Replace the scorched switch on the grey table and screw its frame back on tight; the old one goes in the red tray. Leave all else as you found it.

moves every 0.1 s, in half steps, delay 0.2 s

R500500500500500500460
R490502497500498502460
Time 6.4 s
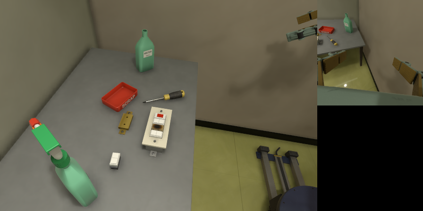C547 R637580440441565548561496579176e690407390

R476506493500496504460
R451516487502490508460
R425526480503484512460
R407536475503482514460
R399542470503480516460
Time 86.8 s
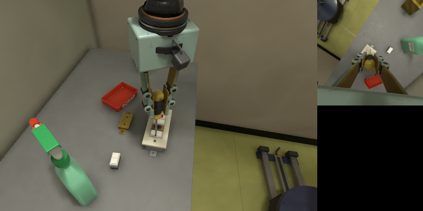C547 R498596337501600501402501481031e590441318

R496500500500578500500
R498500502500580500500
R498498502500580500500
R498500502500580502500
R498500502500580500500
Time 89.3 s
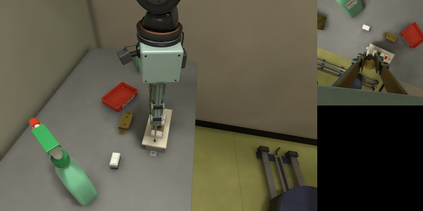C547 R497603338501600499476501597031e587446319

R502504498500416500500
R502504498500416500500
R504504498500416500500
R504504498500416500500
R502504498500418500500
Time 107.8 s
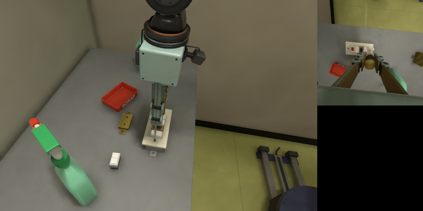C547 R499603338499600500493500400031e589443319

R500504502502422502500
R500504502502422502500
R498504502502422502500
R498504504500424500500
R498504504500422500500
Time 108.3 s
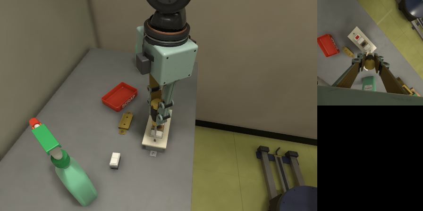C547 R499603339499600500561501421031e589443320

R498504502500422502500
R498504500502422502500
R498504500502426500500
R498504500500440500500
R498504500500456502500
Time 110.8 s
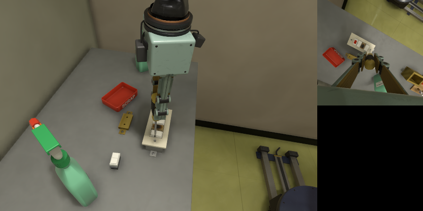C547 R499597338499600501504501400031e591440318

R498492496498576500500
R498494496498576500500
R498494498500578500500
R498496498500578500500
R498498498500578500500
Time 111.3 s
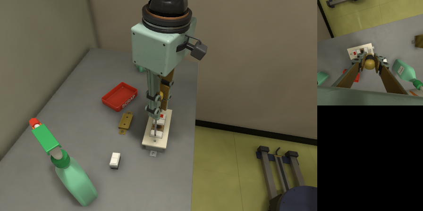C547 R499595338499600501436500423031e591439318

R498500498500578500500
R498500498500578500500
R496500500500578500500
R496500500500578500500
R496500500500580500500
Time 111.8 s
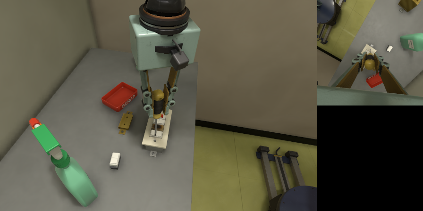C547 R498595337500600501401501487031e591440317

R498498500500580500500
R498498502500580500500
R498500502500580500500
R498500502500580502500
R498500502500580502500
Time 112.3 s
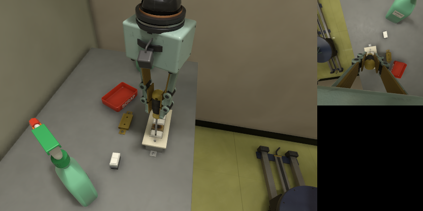C547 R497595337502600501419501559031e590442318

R498498502500580500500
R498500502500580500500
R498500502500578500500
R500498502500564500500
R500498502500544500500
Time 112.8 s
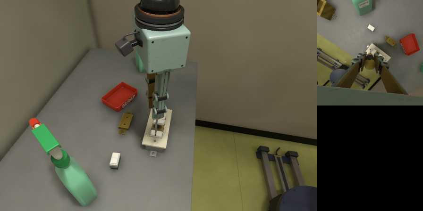C547 R497595338501600500482501598031e590442318

R500500502500524500500
hold
hold
hold
R500510500
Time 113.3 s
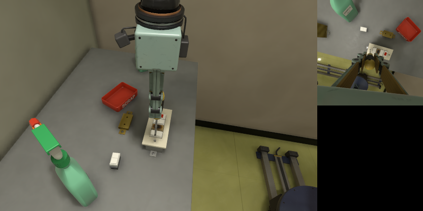C547 R497595338501600499503501600031e590442319

R500522500
R500532500
R500532500
R500526500
R500516500500496500500
R502506498500480500500
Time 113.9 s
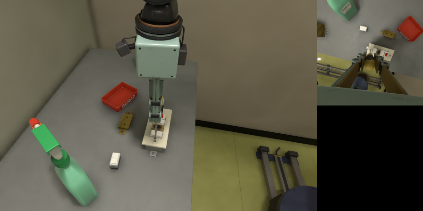C547 R497602338501600499503501600031e587446319

R500504498500460500500
R500504498502440500500
R500504496500426500500
R502504496500420500500
R502504496500420500500
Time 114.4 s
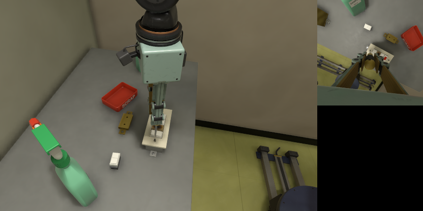C547 R497603338501600500468501595031e587446319

R502504498500420500500
R502504498500420500500
R504504498500418500500
R504504498500418500500
R502504500500420500500
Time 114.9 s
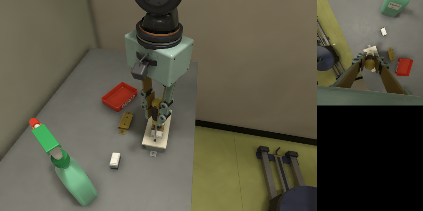C547 R497603337501600501412501547031e588445318

R502504500500422498500
R502504500500422500500
R504504500502422500500
R504504500500420500500
R502504502500422500500
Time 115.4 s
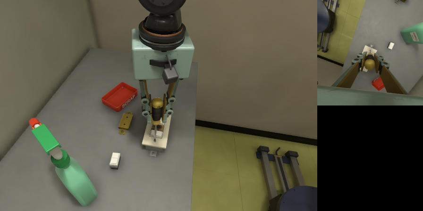C547 R498603337500600501403500475031e588444318

R502504502500422500500
R502504502502422500500
R502504502502422500500
R502504502502422500500
R502504502500424500500
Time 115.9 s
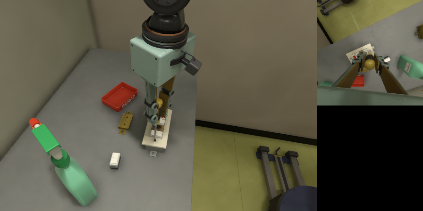C547 R499603338499600501446500416031e589443318

R500504502500424500500
R500504504502424498500
R500504504502424500500
R500504504502424500500
R500504504500422500500
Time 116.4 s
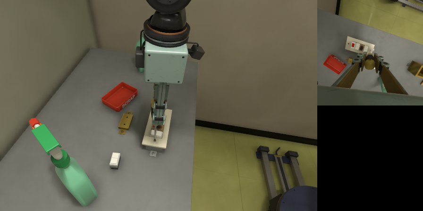C547 R499603338499600500515501401031e589443319

R498504502500422498500
R500504502502424500500
R500504502502424500500
R498504502500422500500
R498504502500422500500
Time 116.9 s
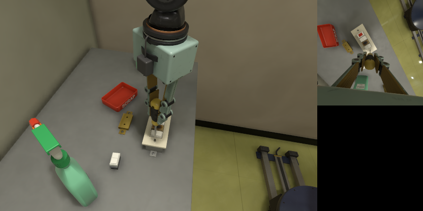C547 R499603339499600500576501435031e589443320

R498504502500426500500
R498504500502438502500
R498504502500456500500
R500504500500478500500
hold
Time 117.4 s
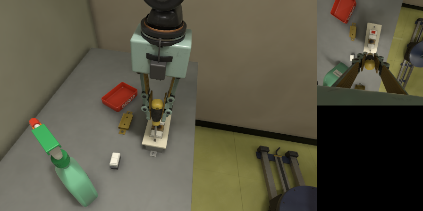C547 R498603339499600499600501495031e588445320

hold
R500500500
R500494502500502500500
R502488502500514500500
R502484502500530500500
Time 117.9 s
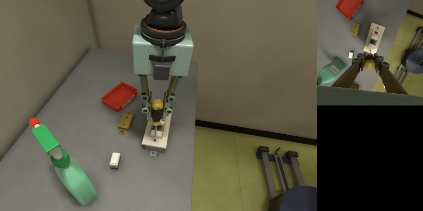C547 R498603339500600499600500501031e589444320

R502488500500550500500
R502492498500568500500
R502492498500576500500
R502492498500576500500
R502492498500576500500
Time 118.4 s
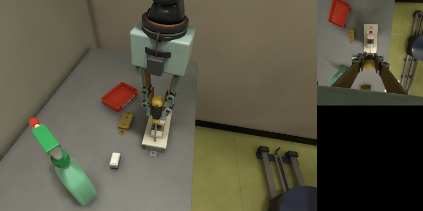C547 R498600339499600499591501458031e590442320

R502492498500578500500
R502492498500578500500
R502492498500576498500
R500492496500576498500
R498494496500576500500
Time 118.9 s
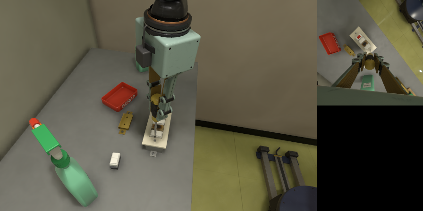C547 R499598339498600500540501408031e591440319

R500494496500576500500
R500494496500578500500
R500494498500578500500
R500494498500578500500
R498494498500578500500
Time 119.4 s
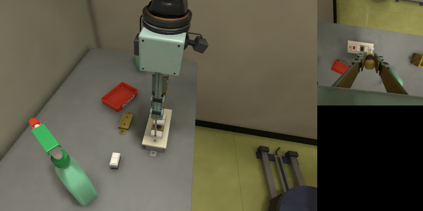C547 R499596338499600501468501405031e591439318

R498494496500578500500
R498498498500578500500
R498498498500578500500
R496500498500578500500
R496500498500580500500
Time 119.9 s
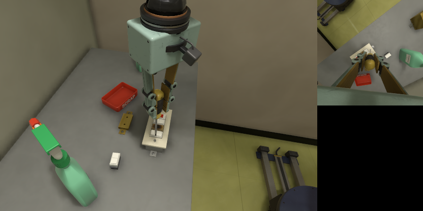C547 R499595337500600502413501451031e591440317

R496500500500580502500
R498500502500578502500
R498498502500578500500
R496498502500580500500
R496500500500580500500
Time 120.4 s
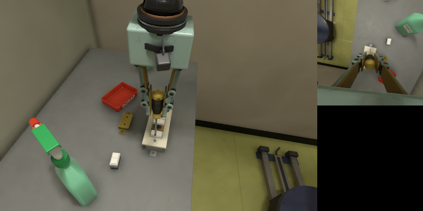C547 R498595337501600501403500524031e590441317

R498500502500580500500
R498500502500582500500
R498500502500582500500
R500498502500580500500
R500498504500576500500
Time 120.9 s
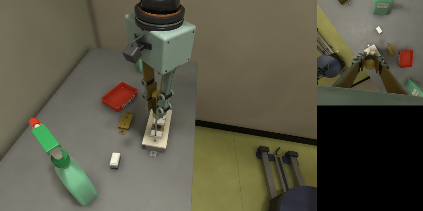C547 R497595338502600500447501585031e590442318

R500498504500564500500
R500500502500546500500
R500500500500524500500
hold
hold
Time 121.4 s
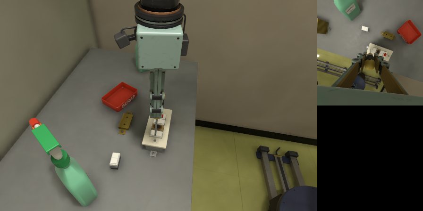C547 R497595338501600499502501600031e590442319

R500510500500500500500
R500524500
R500532500
R500532500
R500524500
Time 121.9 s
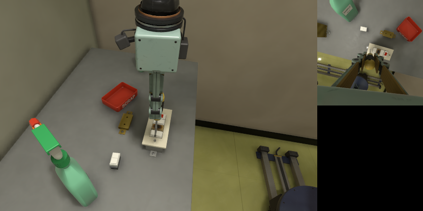C547 R497598338502600499503501600031e588444319

R500516500500496500500
R500506500500478500500
R500504498500458500500
R500504498500440500500
R502504496500426500500
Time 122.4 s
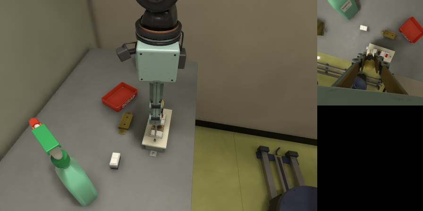C547 R497603338502600499492501600031e587446319

R502504496500420500500
R502504498500420500500
R502504498500420500500
R502504498500420500500
R502504498500420500500
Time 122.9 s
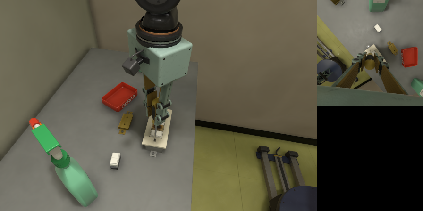C547 R497603337501600500429501571031e587445318

R502504498502420500500
R502504498502420500500
R504504500500420500500
R502504502500420498500
R502504502500420500500
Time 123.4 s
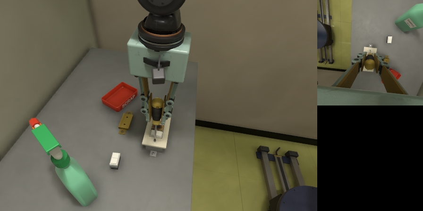C547 R498603337500600502400500504031e588444318

R502504500502422500500
R504504500502422500500
R502504502502422500500
R502504502500422500500
R502504502500424500500
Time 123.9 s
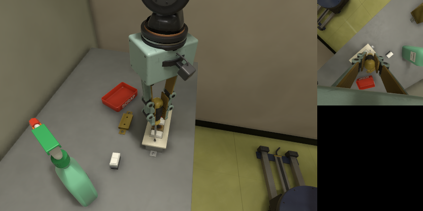C547 R499603337499600502424501435031e589443318

R502504502502424500500
R502504502502422500500
R500504504502422498500
R498504504500424498500
R500504504500424500500
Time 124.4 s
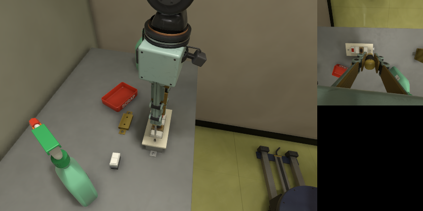C547 R499603338498600501487501401031e589443319

R500504502502424500500
R500504502502424502500
R498504502502424500500
R498504504500424500500
R498504502500422500500
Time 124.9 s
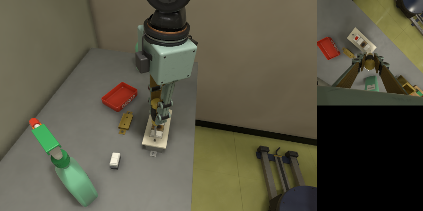C547 R499602339498600500555501417031e589443320

R500504502500422502500
R498504502502424502500
R496504502500426500500
R498504500500440500500
R500504500500456502500
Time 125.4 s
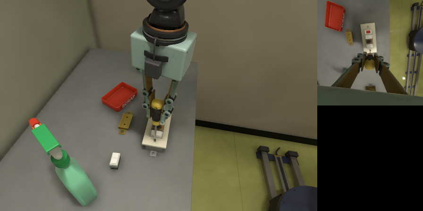C547 R498602339499600499597500474031e589444320

R500504500500476502500
hold
R498504500500500500500
hold
hold
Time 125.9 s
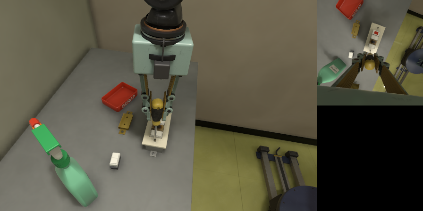C547 R498602339500600498600500501031e588445321

R500500500
R500494500500502500500
R500488500500514500500
R500484502500532500500
R502488500500552500500
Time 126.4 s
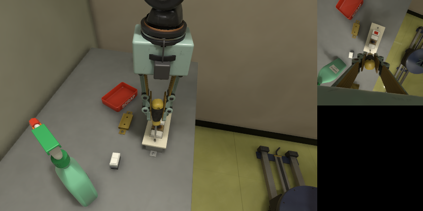C547 R498602339499600499600501500031e589444320

R504490500500568500500
R504492498500576500500
R502492498500578500500
R502492498500576500500
R502494498500576498500
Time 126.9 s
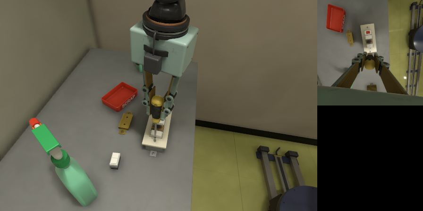C547 R499599339498600499584501445031e591441320

R502492498500576500500
R500494498500576500500
R500492496500576500500
R500494496500578500500
R500494496500578500500
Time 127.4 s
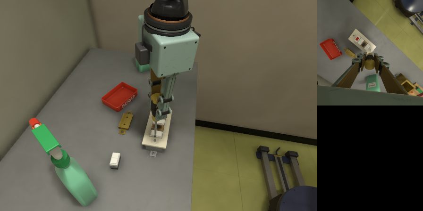C547 R499597339498600501526501404031e591440318

R500492498500576500500
R498492498500576500500
R498494498500578500500
R498496496500578500500
R500496496500576500500
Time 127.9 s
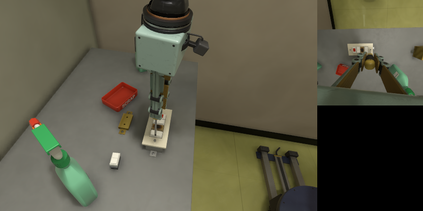C547 R499595338499600502455501411031e592439317

R498496498500578500500
R498498498500578500500
R496500498500578500500
R496500500500578500500
R496500500500580500500
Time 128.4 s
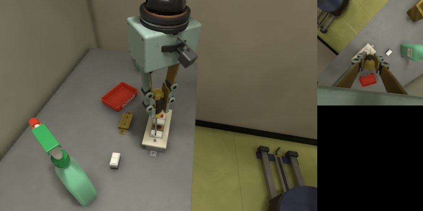C547 R498594337501600502406501465031e591440317

R498500500500580502500
R498500500500580502500
R498498502500580502500
R496500502500580500500
R498500502500580500500
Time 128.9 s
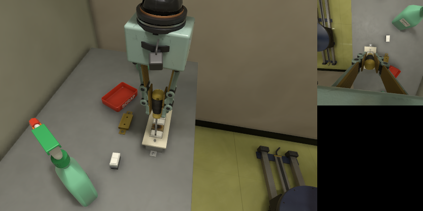C547 R497594337501600501408500539031e590441317

R498500502500580500500
R498498504500580500500
R498498504500580500500
R500500502500578500500
R500500502500564500500
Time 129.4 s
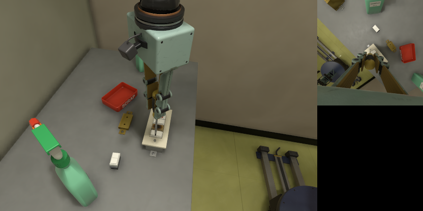C547 R497594338502600500460501592031e590442318

R500500502500544500500
R500500500500524500500
hold
R500498500
hold
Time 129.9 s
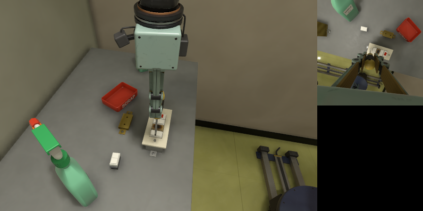C547 R497595338502600499503501600031e590442319

R500502500
R500512500
R500522500
R500530500
R500532500
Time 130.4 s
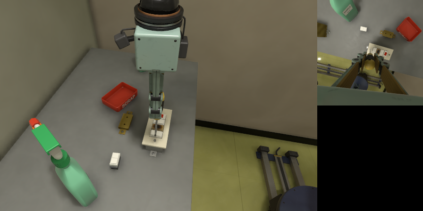C547 R497597338502600499503501600031e589443319

R498526500
R500514500500496502500
R500506500500480502500
R500504498500460500500
R500504498500440500500
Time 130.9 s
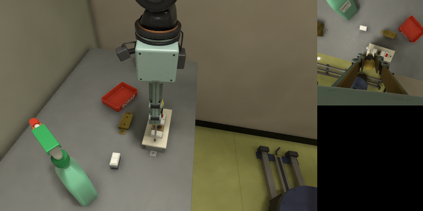C547 R497602338501600499496501600031e587446319

R500504496500426500500
R502504496500420502500
R500504498500420500500
R502504498500420500500
R502504498500420500500
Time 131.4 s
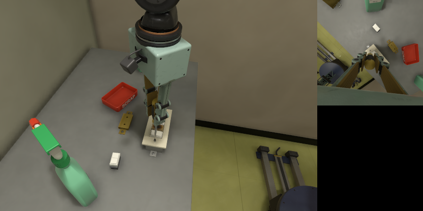C547 R497602337502600501435501576031e587446318

R502504498500420500500
R502504498500420500500
R504504500500420500500
R504504500500420500500
R502504500500422500500
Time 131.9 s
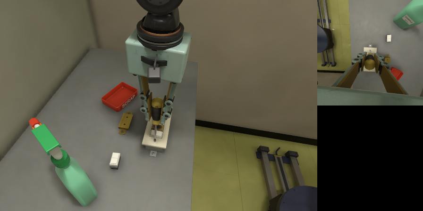C547 R498602337501600501401500511031e588445318

R502504500500422500500
R502504500502422500500
R502504502502422500500
R502504502500422500500
R502504504500422500500
